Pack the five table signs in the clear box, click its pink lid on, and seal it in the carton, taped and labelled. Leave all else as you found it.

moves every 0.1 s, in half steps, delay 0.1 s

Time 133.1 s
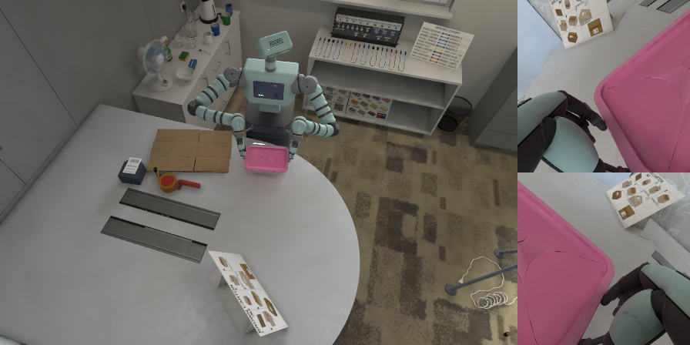C555 R473898565517599498492499400027t511512604i511566605m505537561e399860621 L539898559483599500508501600033t512492605i513430606m505463563e607894608

R505502524t502499500i502501500 L498504527t502489499i500509499
R505498509t502497501i502502501m500500497 Lt502492499m500500497
R505496503i501502500m500500499 L496496503t502498500i501503500m500500497
Rt502497500i501502500m500500501 Lt502501500i501499500
R504498501t502496500i501503500 L496498503t502503501i501497500m500500498
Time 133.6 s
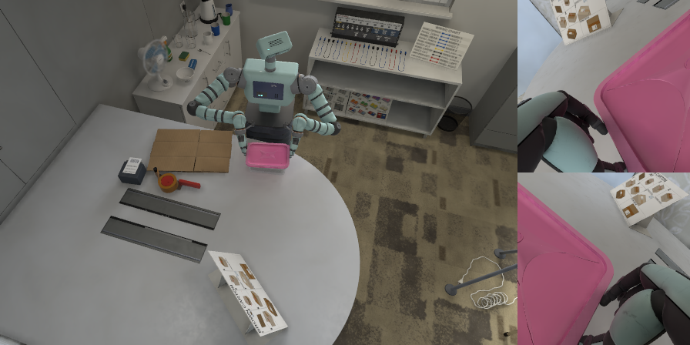C555 R474900570517598498492500400025t511514604i512566605m505537557e399861622 L540900565483599501507500600023t510485604i512436605m505463559e609896611

R502502502m500500502 L494504501t502503501
R502506500m500500502 L494508501t502504501i501497501m500500501
R502508500 L494508503i501497500m500500502
R502508502m500500502 L494506503
R500504502 L494504503m500500502
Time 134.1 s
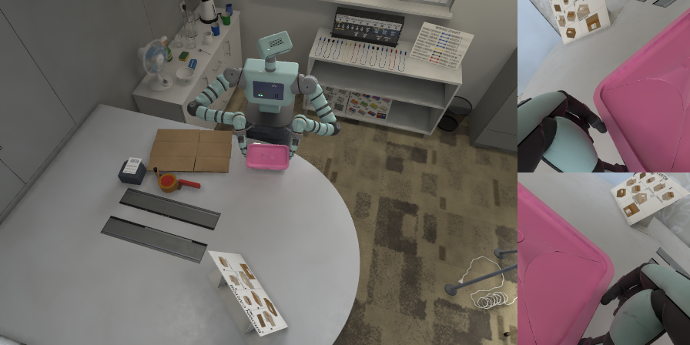C555 R474902569517598498492500400028t510511604i512568605m505537560e399862622 L540902564483599501507500600027t510488604i511433605m505463558e608897611

R500500502 L492502503t503502500m500500502
R502500500i501501500 L494502501
R506500497t502498500 L498502498
R508500501 L500504502t503502500
R509500505 L501504506m500500501
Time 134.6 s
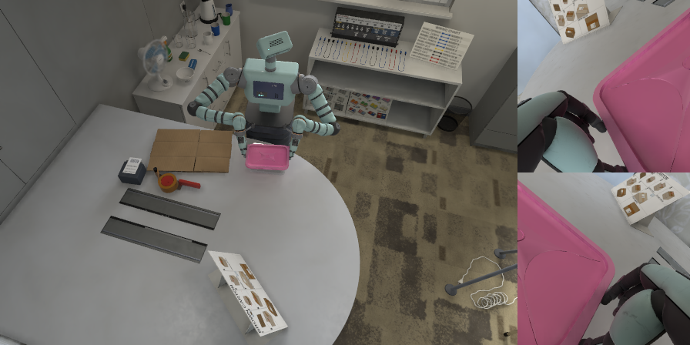C555 R474903569517598498492500400030t511510604i512568605m505537561e399863622 L540902564483599501508500600029t510489604i512432605m505463561e608897612

R505502507 L499504508
R503502506 L497506506i501498501
R503504504 L497508505
R500504500 L498510502
R492502499500500502500 L506508499
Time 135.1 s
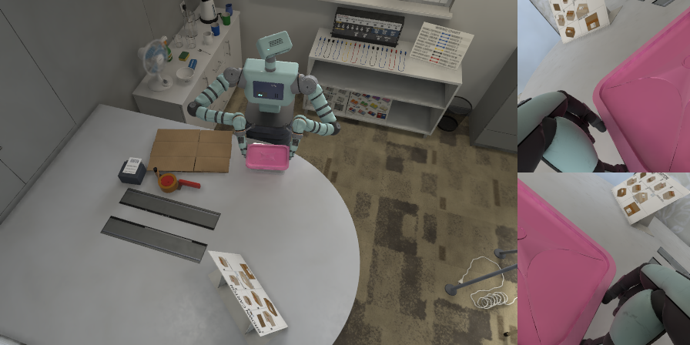C555 R474903570517598498493499400031t511510604i511570605m505537561e399864623 L540902564483599502508500600028t511488604i512431605m505463561e608897612

R486492498501500504500 L512502498500500498500
R489472493501500508500 L509482493499500490500
R502460488500500514500i500501500m500500501 L498466488496500486500t498503501m500500501
R520468485500500514500 L480468487496500486500t499502500
R521484491501500508500t500499500 L481484493
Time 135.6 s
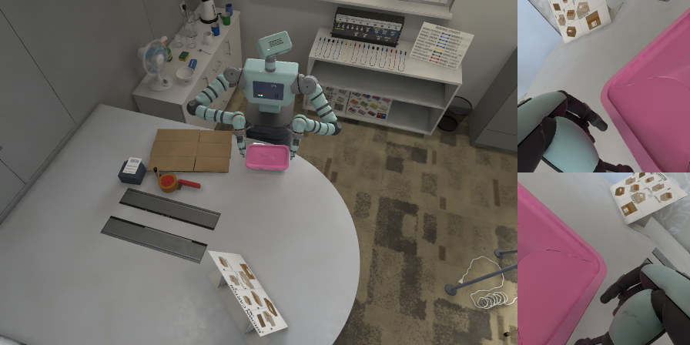C555 R473898567510600499493499400031t513509604i513570605m505537562e402858618 L541899562490600501508500600032t513491605i513430606m505463562e607891605

L492494501500500498500
hold
hold
hold
hold
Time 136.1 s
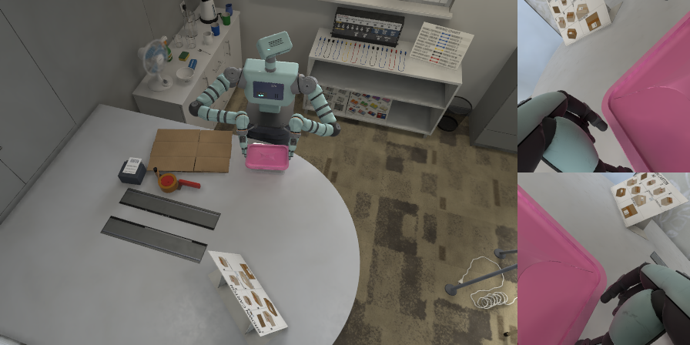C555 R474897566508600499493500400032t513508604i513570605m505537562e403857617 L539898561493600501508500600032t513492604i513430606m505463562e606890604

R509496493500500502500 L487496496500500498500
R516494488501500506500 L479494491499500496500
R511496492 L485494494499500496500
R504498499
L499496504
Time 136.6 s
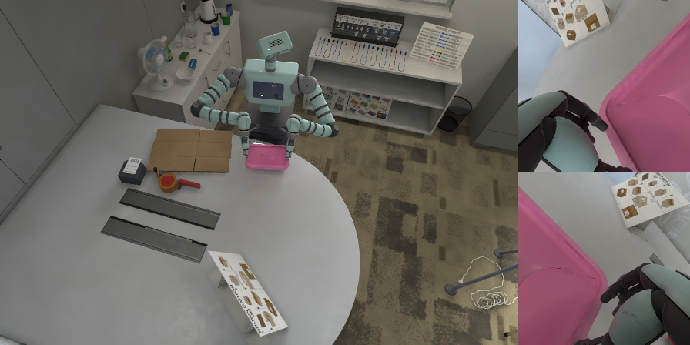C555 R476897564505600500493500400032t513508604i513570605m505537562e406857615 L536897560495600501508500600032t513492604i513430606m505463562e603889601

hold
hold
hold
R498498500
hold
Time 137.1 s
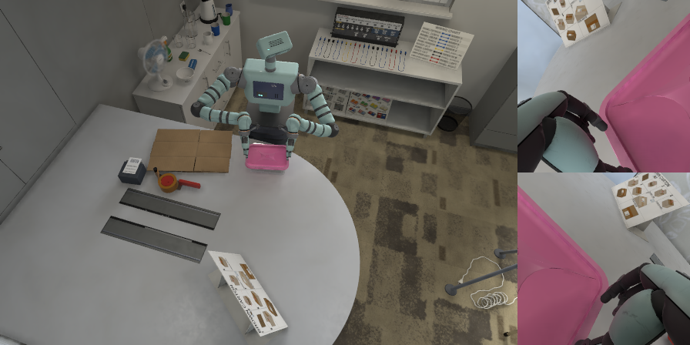C555 R477897564505600499493500400032t513508604i513570605m505537562e406857614 L536897560495600500508500600032t513492604i513430606m505463562e603889601

hold
hold
R501508506 L501508506
R501518506 L501518506
R501518504 L499518504
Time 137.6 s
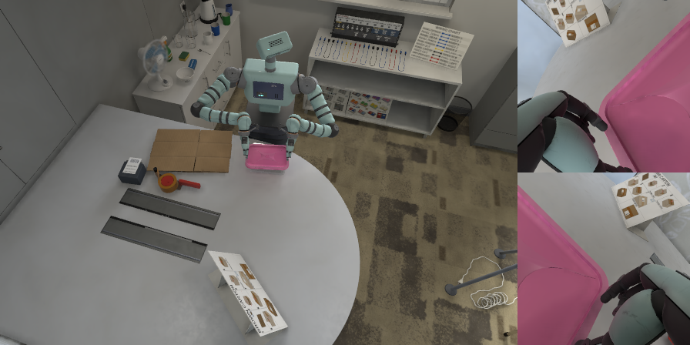C555 R476898564505600500493500400032t513508604i513570605m505537562e406857615 L536898560495600500508500600032t513492604i513430606m505463562e603890601

R500514502 L498514502
R500520502 L500520502
R498524500 L500524500
Rt501498501i501497501
R499524496i500496501 Li501502500
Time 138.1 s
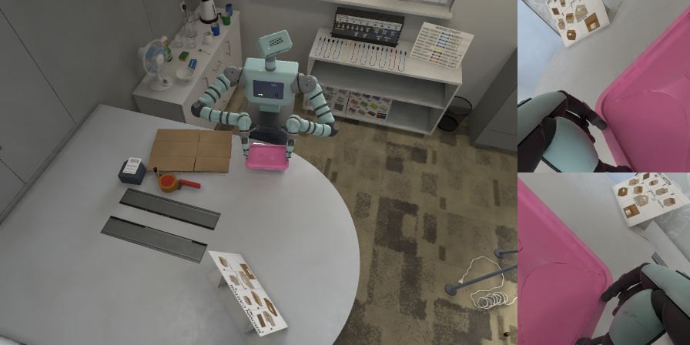C555 R477900565505600499493500400031t513511604i513573605m505537562e406859615 L536899561494600499507501600032t512490604i512428605m505463562e603891603

Rt500496502i500495501
R499524496502500500500t500495501 Lt501503501i501503499
Ri500495500 L497524496i500504500
Rt501494501 Li500504500
Ri501495500 Lt500503502
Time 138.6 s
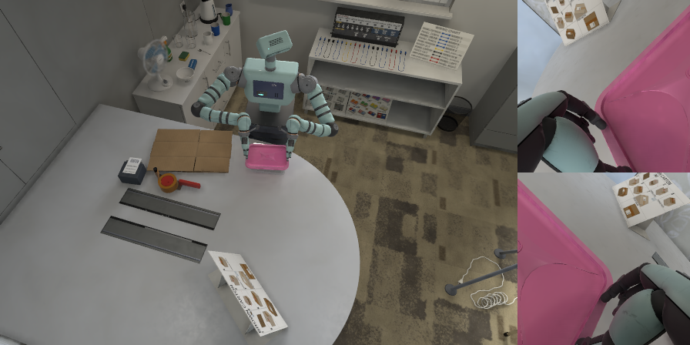C555 R477899565506600499493500400031t512510605i512572605m505537562e406859615 L536900560495600500507500600032t512491604i513429605m505463562e603891602

Ri501495500
Rt501494500i501495500 Li501504501
R500518500 L500516500t501503501
R500508500 L500508502t501503500
R500498502i500495500 L498498502
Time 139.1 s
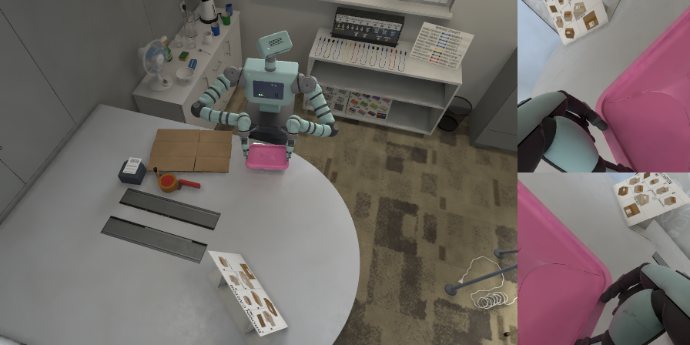C555 R476899565506600500493500400032t513509605i513570605m505537562e406858615 L536899560495600501507499600032t513492606i513431605m505463562e603891602

R500492502 L498492502e496502501
R501494504t500500499 L499494504t500501499i500501500
R501498506t500503500i500501500 L499498508t500498499i500498500
R499504506i500504500 L499504506
R499504504 L501504504
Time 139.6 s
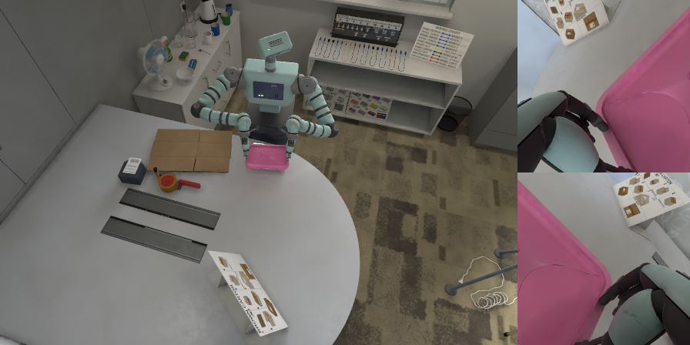C555 R477899565506600500493500400033t513507605i513567605m505537562e406858615 L536899560495600500508500600032t513492604i513431606m505463562e603891602

R498504502t500502500i500503500 L498504502i499498500
Rt499501500i499503500
R496504499 L496504499
R494504499 L496504499
R496504499
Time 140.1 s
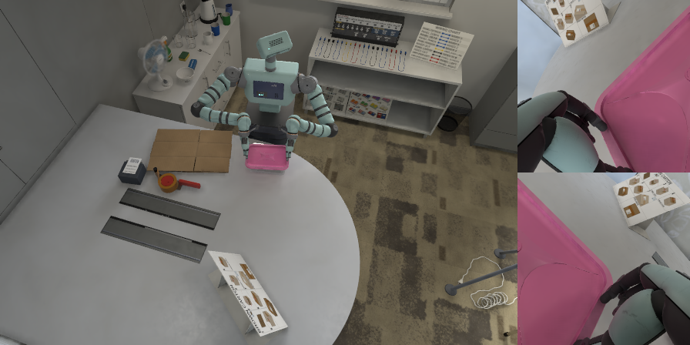C555 R476899565506600500493500400033t513508605i513570605m505537562e405858615 L536899560495600500508501600032t513492604i512431605m505463562e602891602

R499504496i500502500 L500504498
Rt498501499 L501504496i501498500
R501504496 L501504496
R502504498 L504504497t500499501
R504504499t500501500 L504504499t500498501
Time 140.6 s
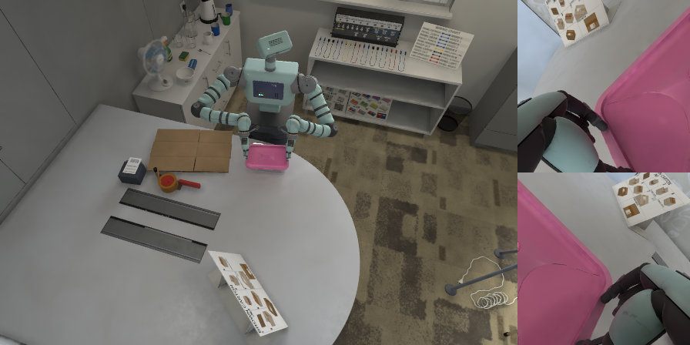C555 R477899564506600499493500400032t512509604i512570605m505537562e406858615 L536899560495600500508500600033t513493604i513431605m505463562e603891603

R504504501 L504504501
R505504503t501500501 L505504503t499498500
R503504504
R501504504t502499501 L503504504
R501504504t502498500 L501504506
